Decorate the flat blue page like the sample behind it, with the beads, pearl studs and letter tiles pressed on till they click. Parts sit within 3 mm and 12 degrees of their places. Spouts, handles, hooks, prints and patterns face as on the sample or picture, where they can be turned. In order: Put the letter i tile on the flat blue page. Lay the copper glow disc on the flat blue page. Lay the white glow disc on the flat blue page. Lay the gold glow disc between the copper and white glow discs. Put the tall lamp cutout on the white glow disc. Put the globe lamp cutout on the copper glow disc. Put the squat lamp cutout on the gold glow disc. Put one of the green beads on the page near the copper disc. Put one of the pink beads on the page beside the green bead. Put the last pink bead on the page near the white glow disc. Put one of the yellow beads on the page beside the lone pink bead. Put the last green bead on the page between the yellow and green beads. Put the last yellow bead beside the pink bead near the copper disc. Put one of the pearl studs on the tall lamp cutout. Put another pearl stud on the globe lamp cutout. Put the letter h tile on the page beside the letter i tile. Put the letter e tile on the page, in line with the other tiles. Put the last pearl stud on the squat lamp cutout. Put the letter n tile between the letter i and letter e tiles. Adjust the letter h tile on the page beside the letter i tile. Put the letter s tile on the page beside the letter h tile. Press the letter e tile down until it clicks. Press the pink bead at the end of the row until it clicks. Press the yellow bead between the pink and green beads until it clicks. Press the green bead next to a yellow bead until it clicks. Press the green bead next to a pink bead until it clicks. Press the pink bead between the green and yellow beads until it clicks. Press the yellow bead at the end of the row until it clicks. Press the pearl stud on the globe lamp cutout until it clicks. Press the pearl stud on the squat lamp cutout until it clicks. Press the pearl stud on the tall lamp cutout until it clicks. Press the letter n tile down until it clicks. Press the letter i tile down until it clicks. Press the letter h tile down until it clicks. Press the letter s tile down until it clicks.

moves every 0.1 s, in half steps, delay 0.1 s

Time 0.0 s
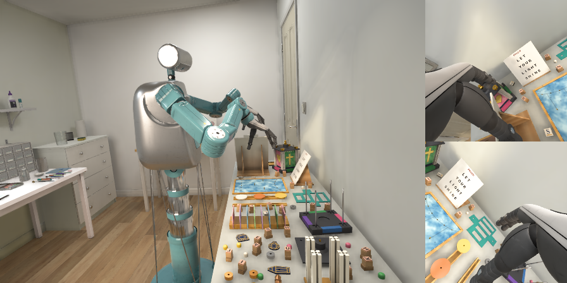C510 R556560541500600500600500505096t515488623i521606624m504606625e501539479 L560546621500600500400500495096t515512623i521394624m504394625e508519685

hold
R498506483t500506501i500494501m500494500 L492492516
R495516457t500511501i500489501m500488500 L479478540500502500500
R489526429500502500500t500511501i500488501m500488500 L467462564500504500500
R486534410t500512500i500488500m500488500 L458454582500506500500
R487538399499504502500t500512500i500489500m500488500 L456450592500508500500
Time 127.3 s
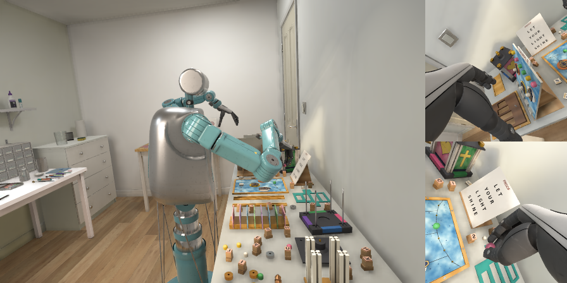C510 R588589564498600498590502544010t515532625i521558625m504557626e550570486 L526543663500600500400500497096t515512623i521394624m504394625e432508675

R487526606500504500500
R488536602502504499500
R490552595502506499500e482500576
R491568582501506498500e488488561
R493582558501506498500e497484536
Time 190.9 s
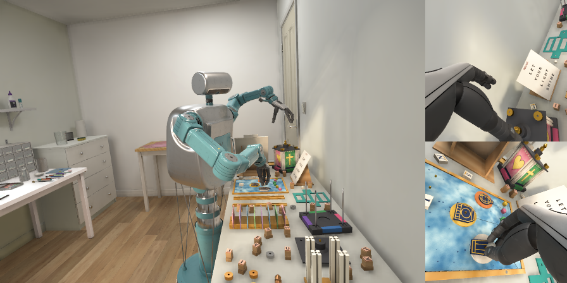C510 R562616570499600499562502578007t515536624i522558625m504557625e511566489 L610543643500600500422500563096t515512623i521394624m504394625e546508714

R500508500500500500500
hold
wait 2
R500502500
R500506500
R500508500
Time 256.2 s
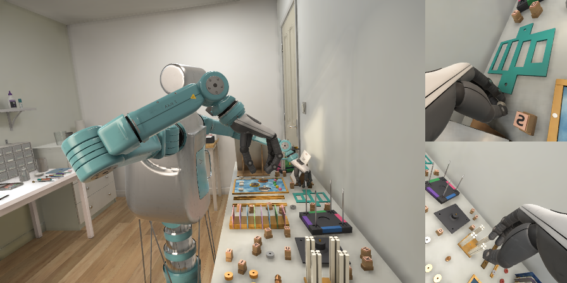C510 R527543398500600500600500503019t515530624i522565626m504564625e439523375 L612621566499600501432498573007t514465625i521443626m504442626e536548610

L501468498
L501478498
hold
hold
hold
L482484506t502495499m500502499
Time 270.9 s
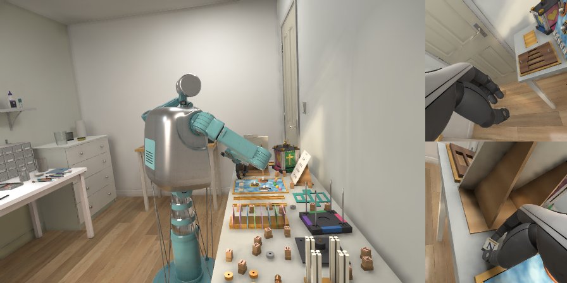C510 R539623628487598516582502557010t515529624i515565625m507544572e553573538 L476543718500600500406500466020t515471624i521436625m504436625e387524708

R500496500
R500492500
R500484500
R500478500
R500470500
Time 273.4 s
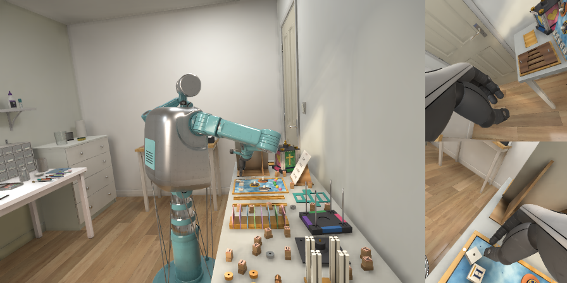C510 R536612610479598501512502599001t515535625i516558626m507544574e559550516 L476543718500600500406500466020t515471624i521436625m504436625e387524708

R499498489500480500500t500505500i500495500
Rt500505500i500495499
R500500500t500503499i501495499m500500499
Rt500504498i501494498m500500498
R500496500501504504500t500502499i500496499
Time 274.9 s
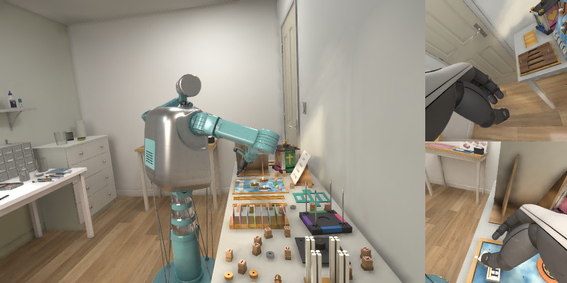C510 R534610607450584520538501592018t515523625i515570625m507544574e555549506 L476543718500600500406500466020t515471624i521436625m504436625e387524708

R497516495511526521500
R497518495511526520500
R497520497511522515500
R499518498510516511500
R501510498505508505500
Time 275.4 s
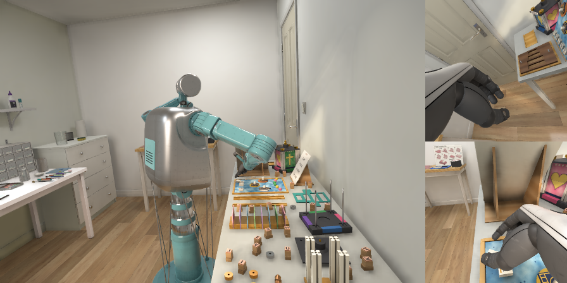C510 R532614607443572539557500582018t515523625i515570625m507544574e549554501 L476543718500600500406500466020t515471624i521436625m504436625e387524708

hold
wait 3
R499500502
R499500504
hold
hold
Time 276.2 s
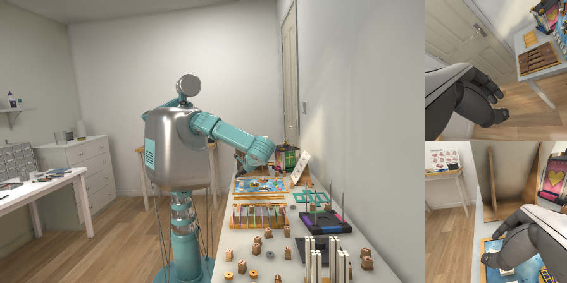C510 R533615607443571542559500581018t515523625i515570625m507544574e548555500 L476543718500600500406500466020t515471624i521436625m504436625e387524708

hold
R501508498
R501518498
R501522498
R501522498499500502500
R501520498
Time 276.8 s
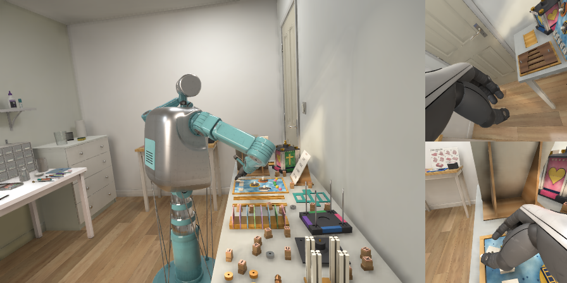C510 R533618607443571542559500581018t515523625i515570625m507544574e548557501 L476543718500600500406500466020t515471624i521436625m504436625e387524708

R500520500
R500516500
R500510500
hold
hold
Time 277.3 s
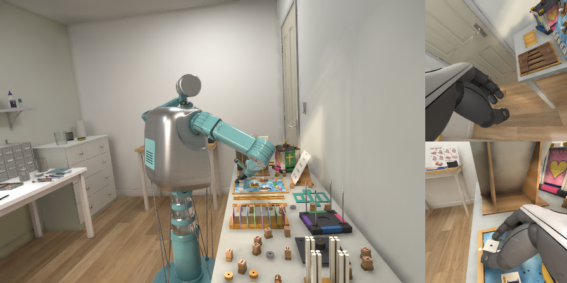C510 R533622607442570542559500581019t515523625i515570625m507544574e548558502 L476543718500600500406500466020t515471624i521436625m504436625e387524708

Rt500505500i500497500
Rt500507500i500495500
R500502500
Rt499506500i500495500
Rt499505500i500495500
Rt499502499i500498499
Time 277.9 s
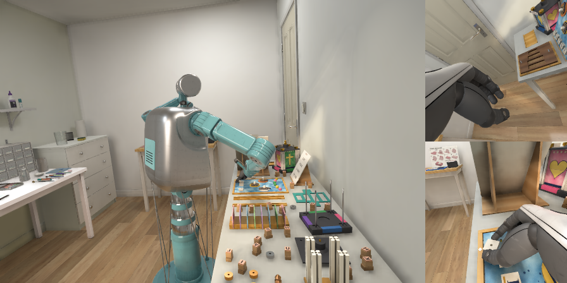C510 R533622607443570542559500581010t516530625i515566626m507544574e548558502 L476543718500600500406500466020t515471624i521436625m504436625e387524708

Rt500506498i501494498m500500499
Rm500500497
Rt499507498
Rt499505499i500495499m500500497
Rt499506499i500494499m500500497
Rm500500497
Rm500500497
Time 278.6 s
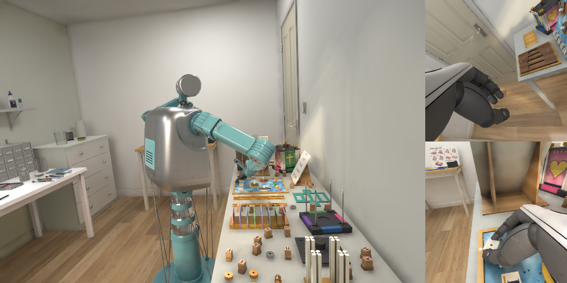C510 R533622607442570542559500581009t516530625i515565625m507544569e548558502 L476543718500600500406500466020t515471624i521436625m504436625e387524708

R500498500
R500492500
R500484500t500505499i501495499
R500478500
R500476500
R500478500m500500501
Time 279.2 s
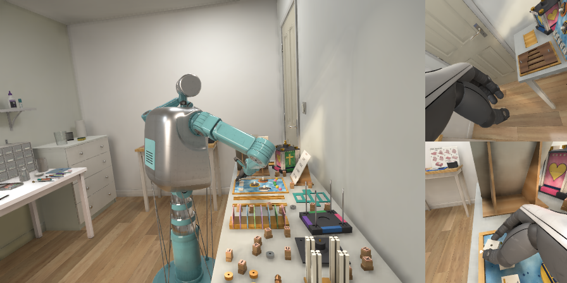C510 R533619607443571541559500581009t515530625i515565626m507544567e548557501 L476543718500600500406500466020t515471624i521436625m504436625e387524708

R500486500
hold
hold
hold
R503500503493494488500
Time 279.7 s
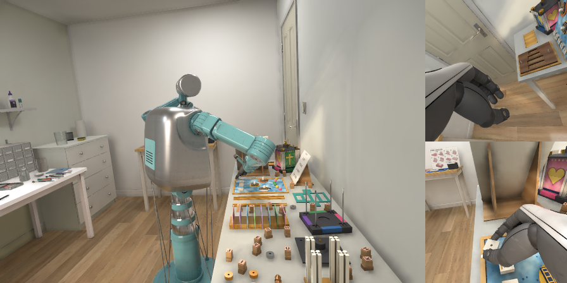C510 R533616607443571541559500581009t515530625i515565626m507544568e548556500 L476543718500600500406500466020t515471624i521436625m504436625e387524708

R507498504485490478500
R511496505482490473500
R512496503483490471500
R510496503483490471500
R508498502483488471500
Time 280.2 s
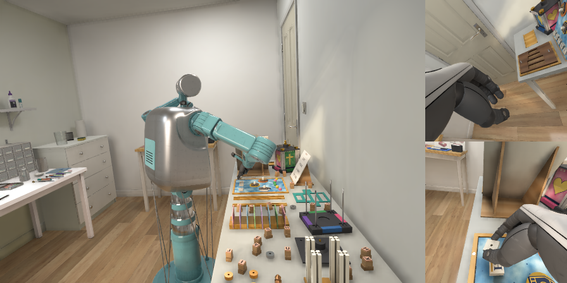C510 R535616607456586527552500585009t515530625i515565626m507544568e550556503 L476543718500600500406500466020t515471624i521436625m504436625e387524708

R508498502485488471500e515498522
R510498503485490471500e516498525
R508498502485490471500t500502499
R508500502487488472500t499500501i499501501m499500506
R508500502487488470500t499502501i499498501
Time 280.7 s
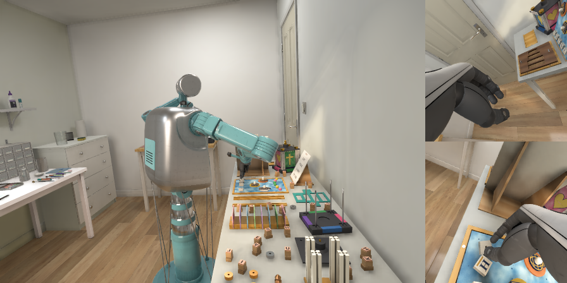C510 R538616607479597510543500590002t516536624i516561625m507544568e553557509 L476543718500600500406500466020t515471624i521436625m504436625e387524708

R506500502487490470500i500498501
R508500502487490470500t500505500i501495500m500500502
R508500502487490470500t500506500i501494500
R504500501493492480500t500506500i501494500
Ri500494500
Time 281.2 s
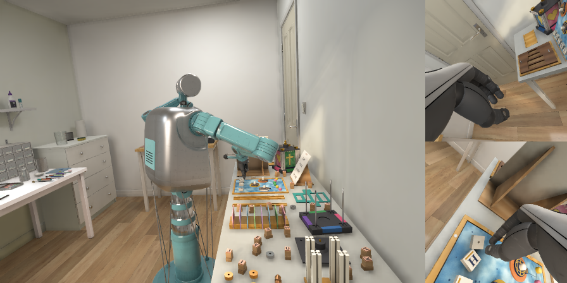C510 R541616607505600498534500594000t515540625i516556626m506543574e556559516 L476543718500600500406500466020t515471624i521436625m504436625e387524708

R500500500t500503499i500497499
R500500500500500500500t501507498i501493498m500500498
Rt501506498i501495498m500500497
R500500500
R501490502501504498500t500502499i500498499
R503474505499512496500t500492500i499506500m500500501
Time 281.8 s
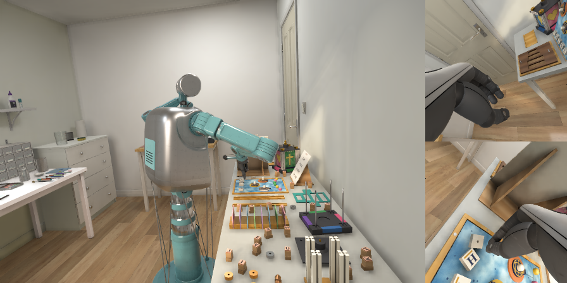C510 R542616607507600498533500594000t515543625i516553626m506544572e556559516 L476543718500600500406500466020t515471624i521436625m504436625e387524708

R503468511496520493500t500483500i499515500m500500503
R506476518494528490500t500481500i499517500m500500502
R508486525494532490500m500500502
R511492528494534490500
R511496528492534490500
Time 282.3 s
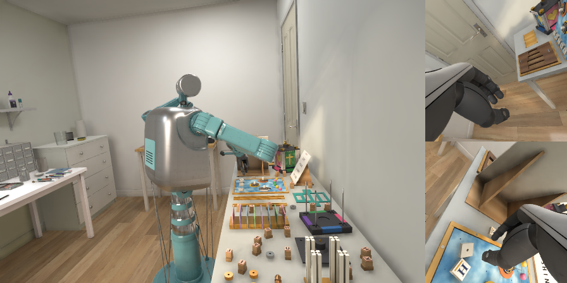C510 R543610610512599493551500586016t515525625i515569626m506544574e557563526 L476543718500600500406500466020t515471624i521436625m504436625e387524708

R511498528490536489500
R504502526490536489500e493520581
R497504520490534489500
R488506507490534491500
R478506496491532494500e504476571
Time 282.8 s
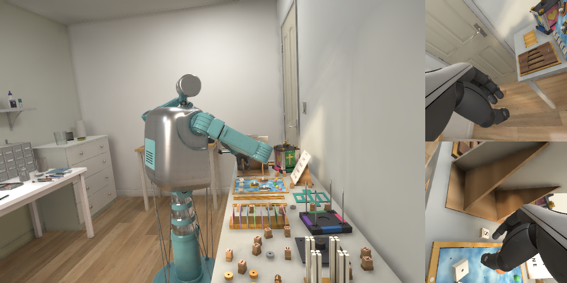C510 R545610616517597480576500565020t515522625i515571626m506543574e556569547 L476543718500600500406500466020t515471624i521436625m504436625e387524708

R476506488489532493500e533408589
R482506481487534493500e531382597
R485506479487536495500e510404587
R485508479487536495500e494434573
R484512483488530497500e487460557
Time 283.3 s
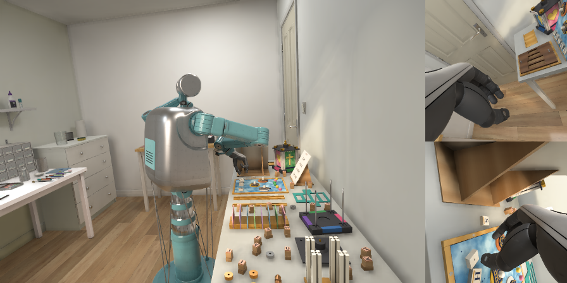C510 R540612613515593466592500539020t515522625i515571626m506543574e560551568 L476543718500600500406500466020t515471624i521436625m504436625e387524708

R485518488492520498500e488480538
R490518491496512499500e493492521
hold
hold
R500502500i500499500
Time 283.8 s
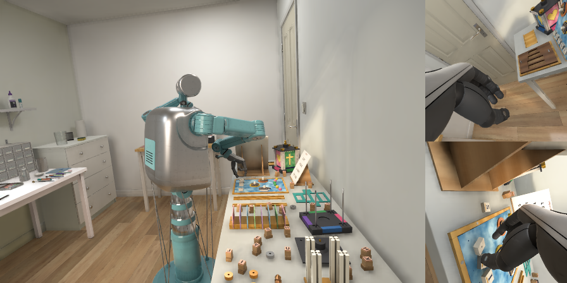C510 R537615609510591459597499523020t515522625i515571626m506543574e557546578 L476543718500600500406500466020t515471624i521436625m504436625e387524708

R500508500499498502500
R500514500e498494506
R499516502e497490510
R499516502e495494511
R500518500e497500505
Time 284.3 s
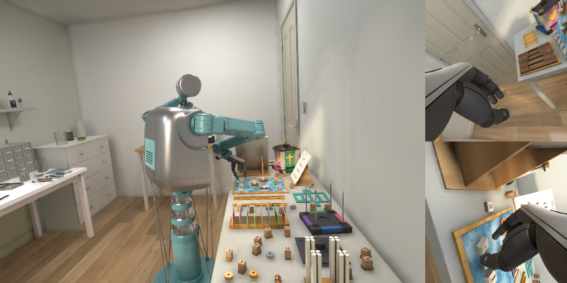C510 R537617610510591459597500524020t515522625i515571626m506543574e557545579 L476543718500600500406500466020t515471624i521436625m504436625e387524708

R500518500
R500516500
R500510500
hold
hold
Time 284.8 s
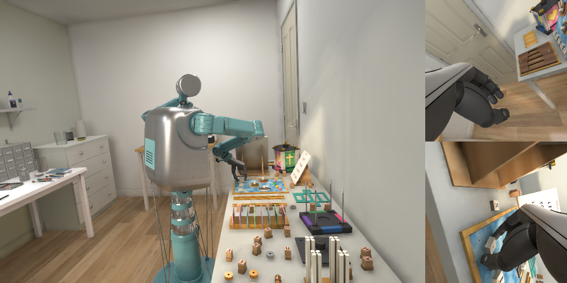C510 R537621610510590459597500524020t515522625i515571626m506543574e556546580 L476543718500600500406500466020t515471624i521436625m504436625e387524708

hold
Rt500506500i500494500
hold
Ri500494500
Rt500505500i500494500
Rt500505500i500494500
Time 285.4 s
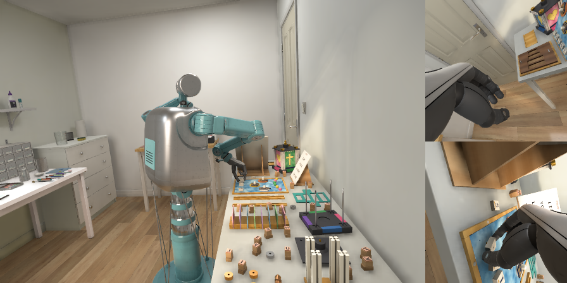C510 R537622610510591459597500524012t515527625i515565626m506543574e556546579 L476543718500600500406500466020t515471624i521436625m504436625e387524708

Rt500502499i500497499
Rt501504499i501495498m500500498
Rm500500497
Rt501507499i501494499
Rt500506499m500500497
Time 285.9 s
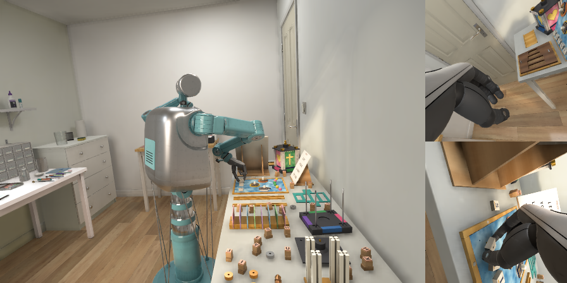C510 R537621610510591459597500524011t515528625i516563625m506544572e556546579 L476543718500600500406500466020t515471624i521436625m504436625e387524708

R500498500
R500496500m500500497
R500490500
R500484500
R500482500
